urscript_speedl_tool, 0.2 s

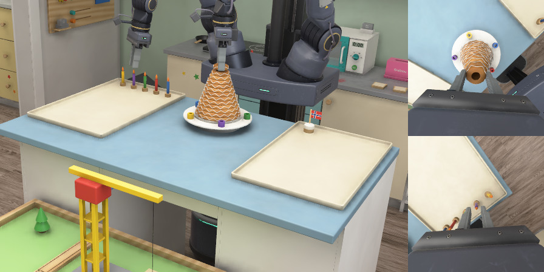R -225 605 2093, -16 98 -7, -42 0 91, 22. L 75 505 1783, 0 100 0, -3 0 100, 47. Base. Camera 704, 2 39 92, 100 -5 0

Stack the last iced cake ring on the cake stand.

speedl(in_tool([0.000, 0.000, 0.000, 0.00, 0.00, 0.00]), a=5) # right
rq_move(203) # right
speedl(in_tool([0.000, -0.002, 0.020, 0.00, 0.00, 0.00]), a=5) # left
rq_move(167) # left
set_base([0.000, 0.000, 0.00])
